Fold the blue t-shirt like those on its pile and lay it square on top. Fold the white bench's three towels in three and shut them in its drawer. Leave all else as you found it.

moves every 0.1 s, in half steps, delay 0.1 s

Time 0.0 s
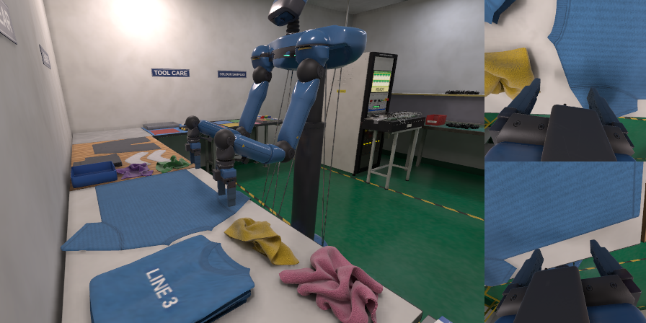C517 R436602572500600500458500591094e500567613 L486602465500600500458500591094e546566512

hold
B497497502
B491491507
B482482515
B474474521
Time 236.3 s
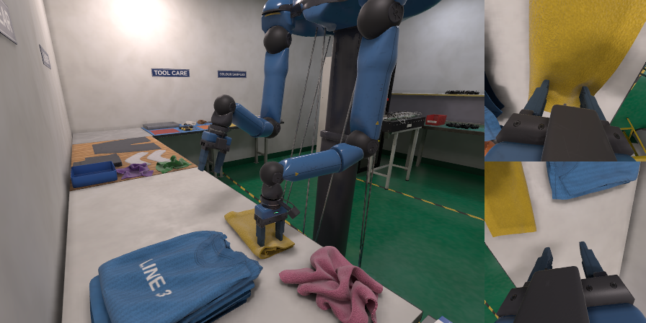C517 R471570457475595483421469447055e531542527 L524619423500600500587500550062e598543447

hold
hold
hold
R497496499 L499478498
R493492499499500503500 L497456499
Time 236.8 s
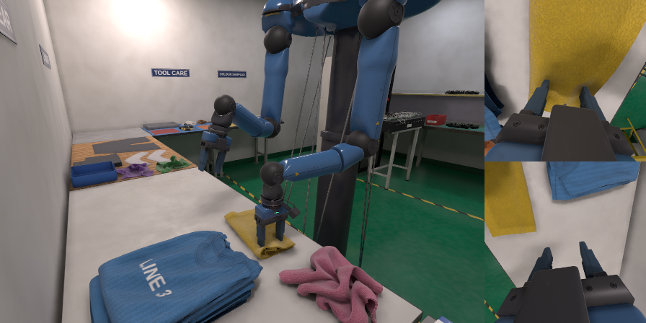C517 R472570456475595483421469447055e531542526 L524619423500600500587500550062e598543447

R490490498 L497446497
R490492498 L496444495
R491492499498500501500 L493444494496498506500
R491490499497500503500 L488442492492498512497
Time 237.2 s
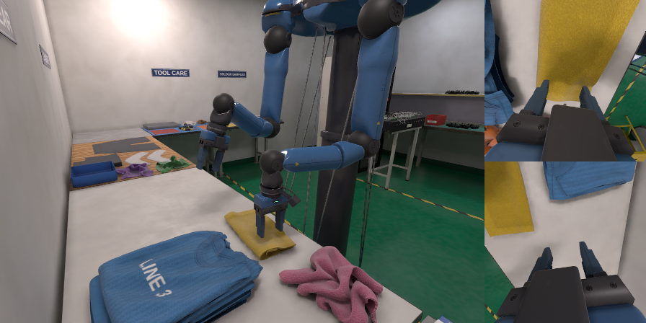C517 R470568456474595482422468447055e530542525 L523608422500600500587500550062e599543447

R491490499 L484440487493498514500
R491492499 L478438483493498514500
R490492498499502503500 L474438479490498513500
R492492497 L468436475490498513500
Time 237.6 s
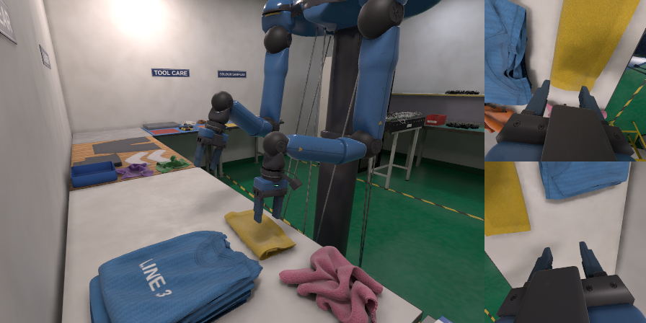C517 R468566456472594481422466447055e529542525 L519594420490599494585512551059e601543447

R492492497 L461434471491496515500
R491490499498500501500 L459432465491496515500
R491490499499500503500 L454430463490498513500
R490490498499500503500 L450430460490498513496
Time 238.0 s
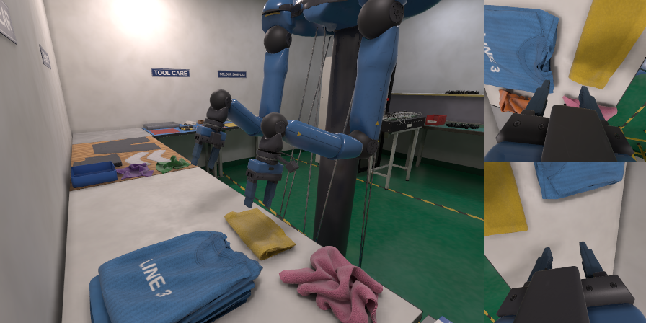C517 R466564455471594480422465448055e528542524 L511580413479597487582525552059e596543446

R490492498499500503500 L447428457493498514500
R491492499 L447430457493498514500
R496494500498500501500 L468458475494498507500
L490486491
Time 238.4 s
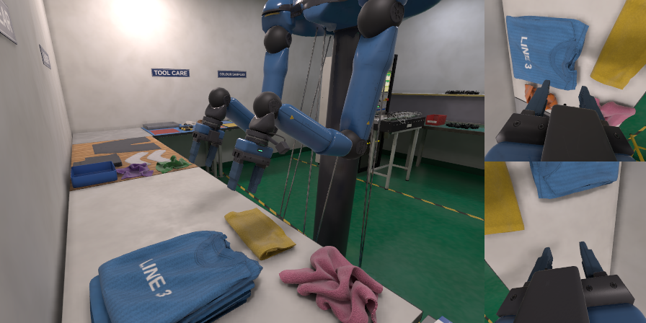C517 R464562455469593480423463448055e528541523 L499564404470593480578536551059e585542442

hold
L503500501
R500500500
hold
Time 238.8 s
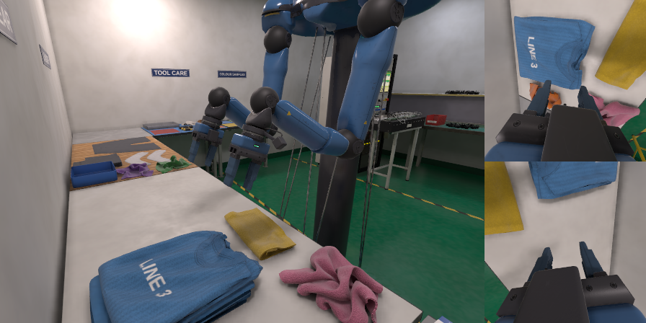C517 R464562455469593479423463449055e528542523 L498562403469593479577537551055e584542441

hold
hold
hold
hold
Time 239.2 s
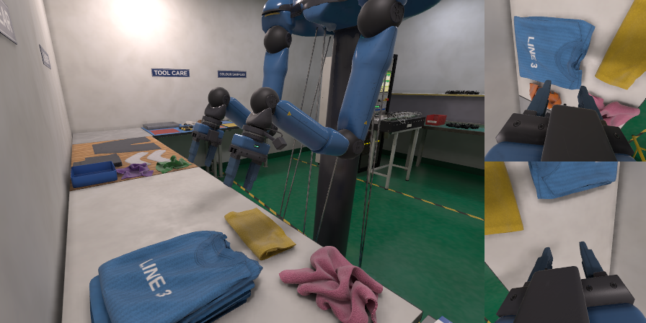C517 R463562455469593479423463449055e528541523 L498562403469593479577537551055e584542441

B500504500
B501512500
B502521500
B503529500
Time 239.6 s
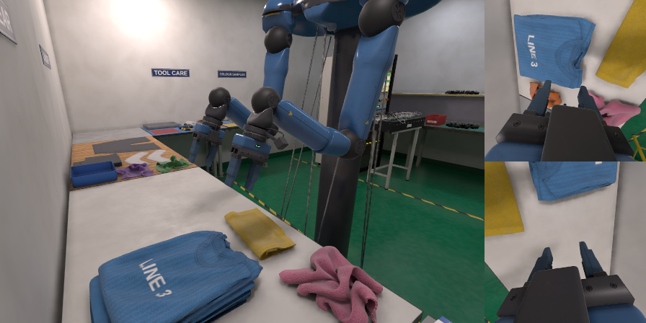C517 R465562453469593479423463449055e529541521 L499562401469593479577537551055e585542439

B504537500
L504500494501500502500 B505544500
B505549500
B505553500
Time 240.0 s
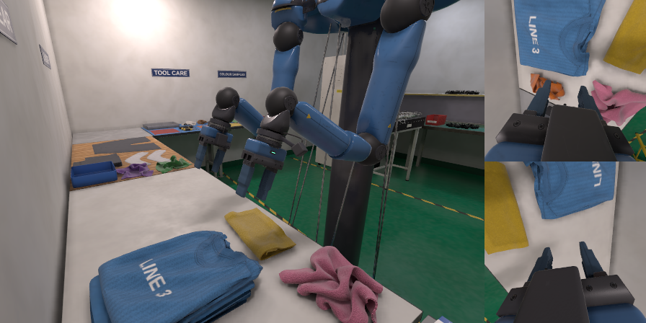C517 R473562436469593479423463449055e536541507 L508562385469593479577538551055e592542425

B506556499
L502500499 B507559499
B506561500
B506561500
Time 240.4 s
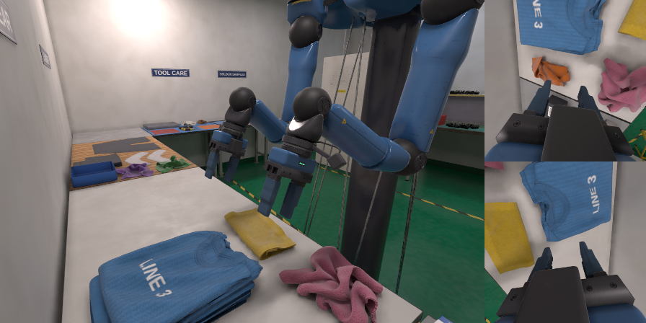C517 R485562414469593479423463449055e548541485 L520562362469593479577538551055e604542403

B506560500
B506558500
B506555500
B505550500
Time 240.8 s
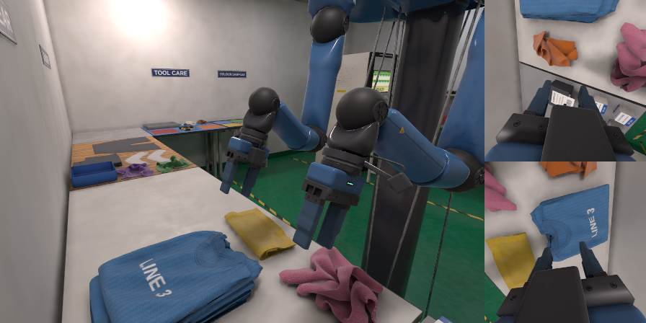C517 R498562390469593479423463449055e561541461 L533562338469593479577538551055e617542379

B504544500
B504538500
B504531500
B503524500
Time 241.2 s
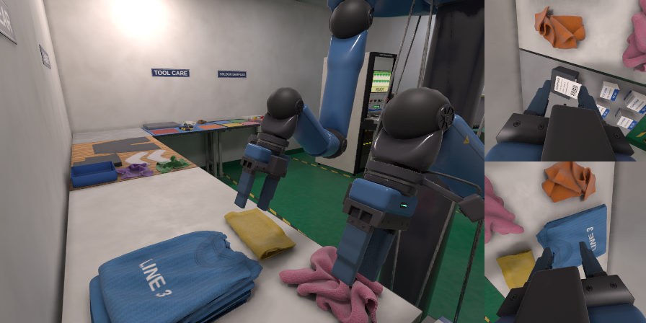C517 R507562373469593479423463449055e570541443 L542562320468593479577538551055e627542361

B501516500
B500507500
L498498505
hold
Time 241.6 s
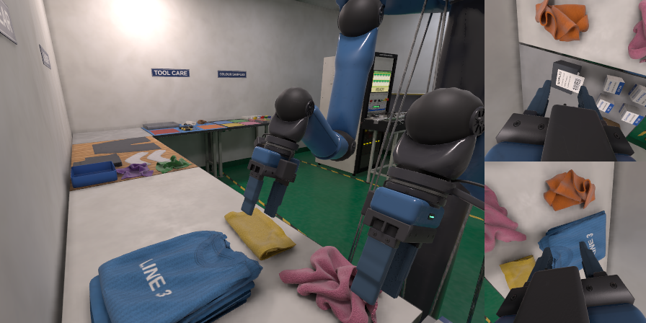C517 R510562367469593480423463449055e574541436 L545562315468593480577538551055e630542354

hold
hold
hold
hold
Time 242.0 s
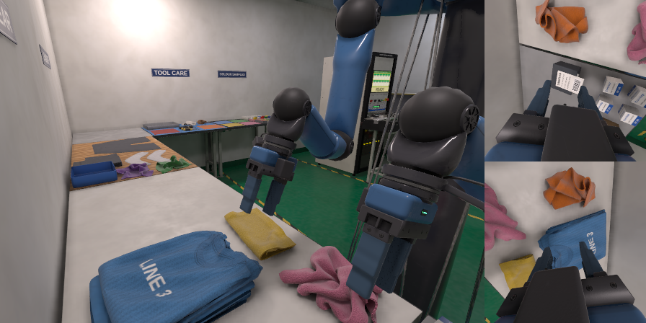C517 R509562369469593479423463449055e574541436 L544562316469593479577538551055e630542354

hold
hold
hold
R479496485499500503503 L485496506500500500503
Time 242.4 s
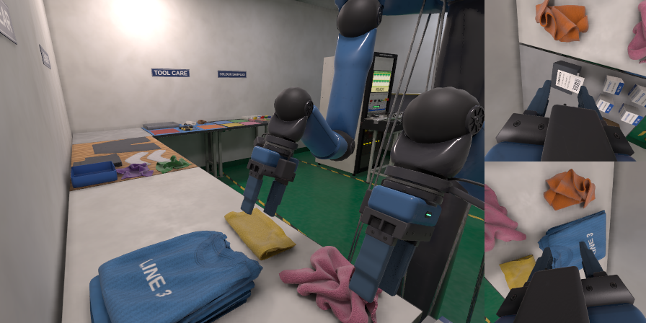C517 R510562368469593479423463449055e574541436 L544562316469593479577538551055e630542354

R460492467497500503506 L473492509500500500506
R452490459497500503500 L468490507
R452490459498500505509 L467492510500500500509
R453490461496500506500 L467490510
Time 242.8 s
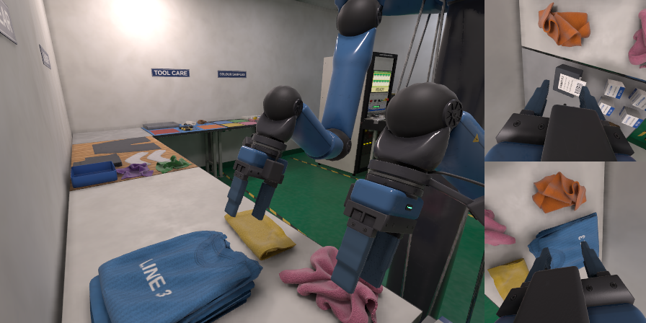C517 R501560361467592478424460449064e569540431 L539560318469593479577538551064e626541353

R454490463495500504503 L470490511500500500503
R455490465495500504500 L471488513
R454490463496500506503 L471490513500500500503
R453490461498500505500 L470490511
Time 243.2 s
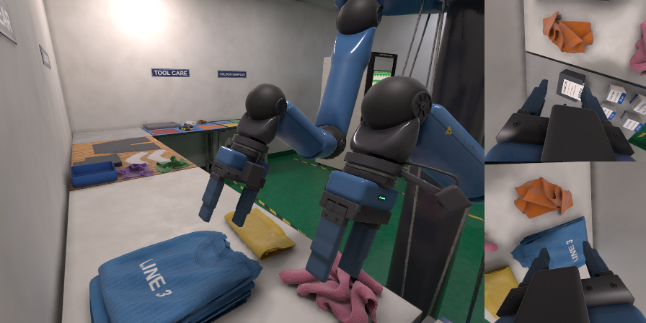C517 R490559353463590475425456451070e562536424 L532558320469593479577538551070e620539352

R457490464498500505500 L471492508
R475494478 L482494503
R493496494 L494498502
hold
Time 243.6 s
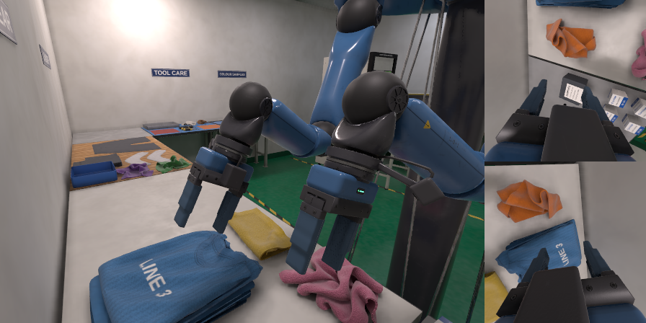C517 R483557347461588474426453451070e556533418 L526557321469593479577537551070e615538352

hold
hold
hold
R499504498 L500502500
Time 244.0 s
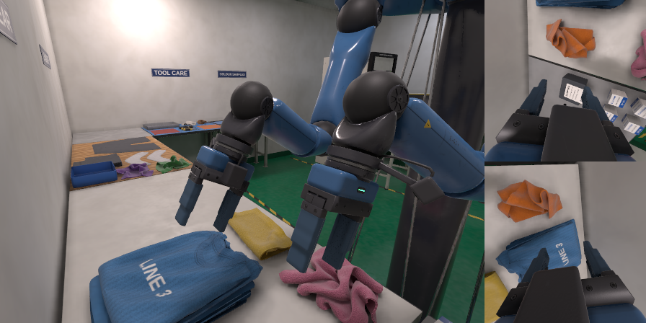C517 R483557347461588474427453451070e556533418 L527557322469593479577538551070e615538352

R500514500e500514500 L500512500e500514500
R501526502e500530500 L500526500e498528501
R501538502e500540500 L500538500e500538500
R500548500e501542502 L500548500e503542501
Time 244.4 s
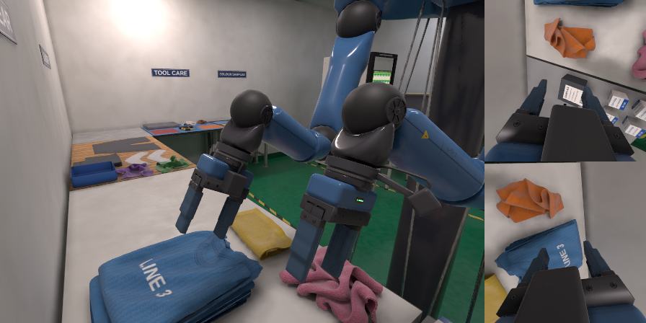C517 R483561347461588474427453451070e556536418 L527561322469593479577538551070e615541352

R500552500e503542503 L500550500e504542500
R500544500e501540502 L500544500e503540501
R502536499e500540500 L500538500e500540500
R502536499e500540500 L500536500e498540501
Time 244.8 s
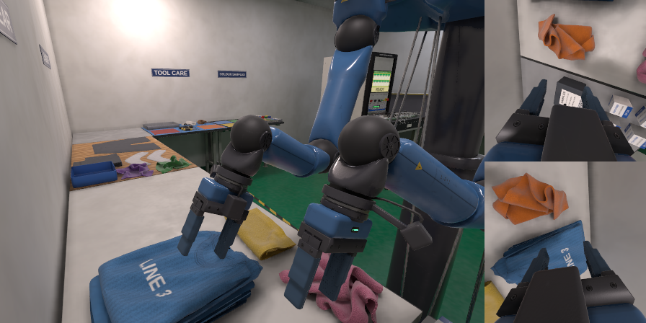C517 R483572347461588474427453451070e557545418 L527572322469593479577538551070e615550352

R500536500e500540500 L500536500e498540501
R500538500e500540500 L500538500e500540500
R500538500e500540500 L500540500e500540500
R500540500e500540500 L500540500e500540500
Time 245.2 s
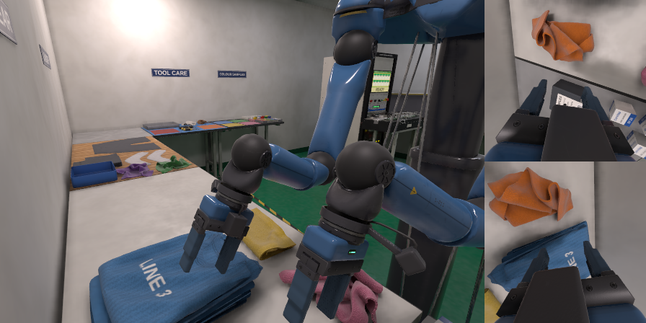C517 R483581347461588474427453451070e557554418 L527581322469593479577538551070e615559352

R500540500e500540500 L501538502e500540500
R500532500e499540498 L501532502e497540499
R500520500e497534497 L500520500e495534498
L500508500
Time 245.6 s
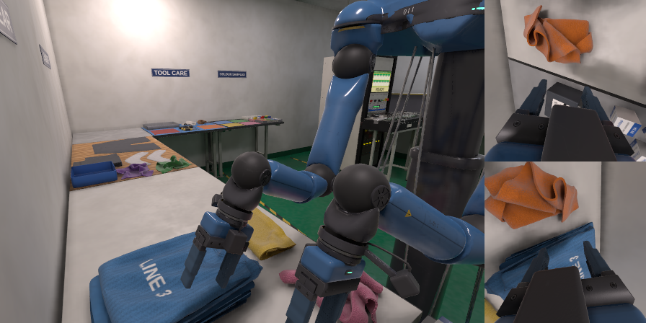C517 R483589347461588474427453451070e557563418 L527589322469593479577538551070e615568352

hold
hold
hold
hold
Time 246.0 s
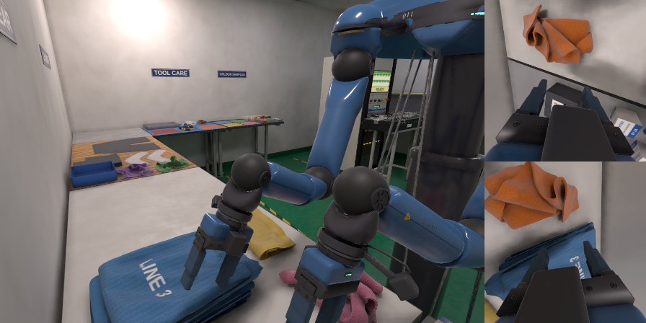C517 R483589347461588474427453451070e556565418 L527589322469593479577538551070e614570352

R498516490495498504493 L504516514493502509492
R496528480493496509486 L505532528488502518483
R496532480492496512500 L507536532486502523500
R496530480491496510483 L503534527484504524475
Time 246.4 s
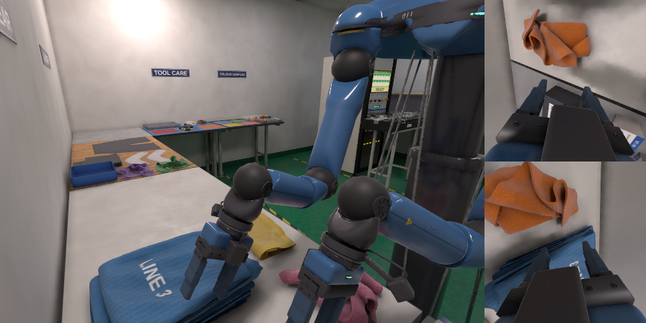C517 R482593344457585470430448451058e558566419 L527594326460588474574547548070e621572355

R494532481491496510500 L499534522486504523500
R492532482492496512493 L496534517486504523477
R492532482492494512500 L496536510486504523500
R492532482491494510500 L495536509487502521500
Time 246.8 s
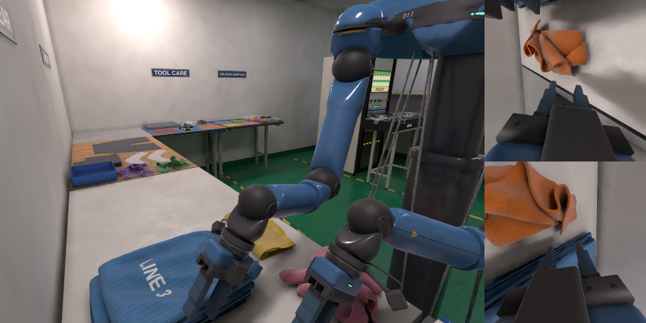C517 R481601340451580464436439453042e560567421 L527602330444576466565565539036e635575359

R491534484494498507500 L491534504491502515500
R489534485495500504500 L487534499495502509500
R489534483495500504500 L482534493498500505500
R489532485497500503500 L479532492497500503497
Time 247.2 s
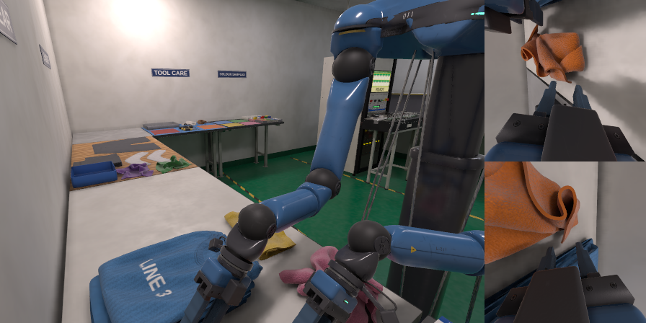C517 R478608336448575460440434454042e561568421 L525610331437568463559573535036e641576359

R489524485 L481526491499500503497
R489518483 L483520492
R490514482 L486516493
R491510484500500500497 L488512492
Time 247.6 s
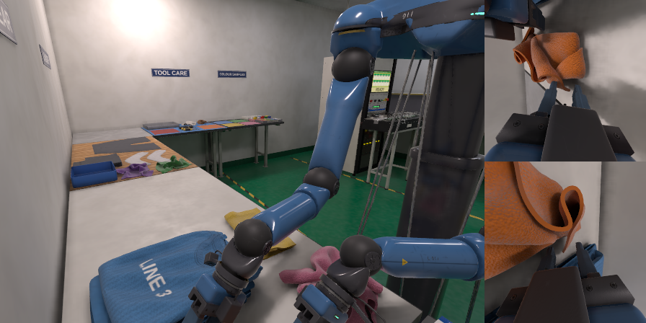C517 R476614332447574459441433455042e558566418 L520615329436567462557574534033e638575359

R491508484 L486508493
R491506484 L486504493500500500497
R491504484 L485502491
R492504486 L487502490
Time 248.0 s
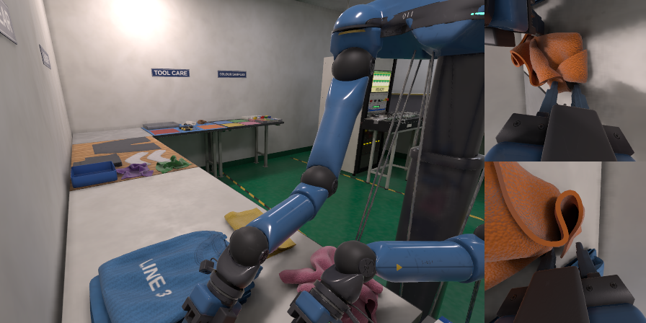C517 R474616329447574459441433455042e556563414 L517617327436567462557574534030e635575358

R495502487 L485500491
R495502489 L485502491
R497500493
R499500498
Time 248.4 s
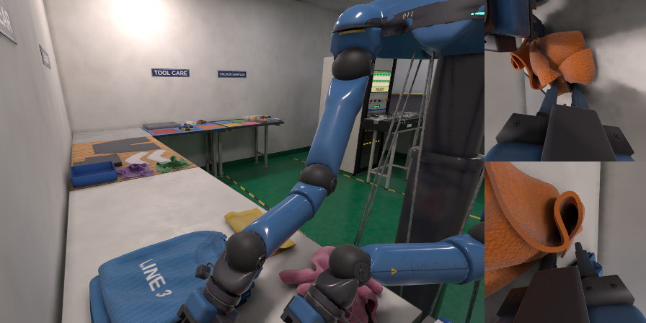C517 R472616326447574459441433455039e554561411 L514617325436567462557574534030e631575358

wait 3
R500500500
hold
hold
R499500498500500500491 L499500498500500500493
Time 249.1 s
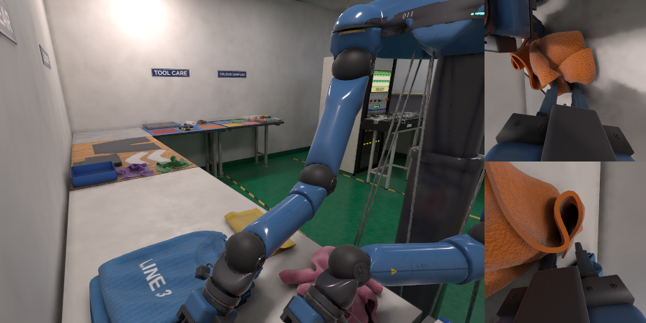C517 R472616326447574459441433455039e553561411 L514617325436567462557574534030e631575358

R500502496500500500482 L499500498500500500488
R502504495 L499502498
R503506497500500500473 L500504500500500500483
R504506498 L500504500
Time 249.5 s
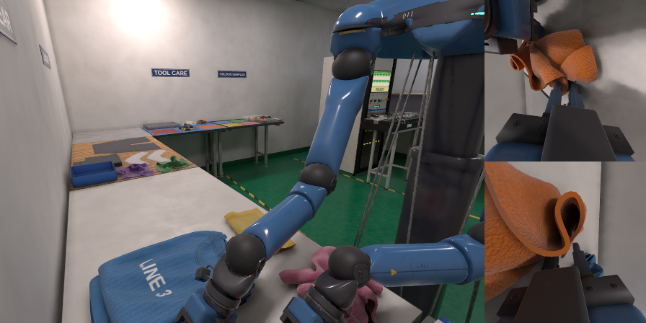C517 R472617325447574459441433455023e553561410 L514618325436567462557574534013e631575358

R506506498500500500492 L502504499500500500494
R507506501500500500494 L503504501500500500494
R506506504 L505504502
R506508504 L505504502
